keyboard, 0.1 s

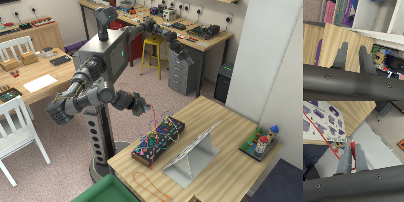R -33 792 955, 56 64 52, -29 -43 85, 10. L 323 989 1777, 68 71 -19, 54 -66 -51, 24. Base. Camera 2115, -1 62 79, 100 2 0

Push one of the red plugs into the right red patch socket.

R> d3 r5 w4 x10
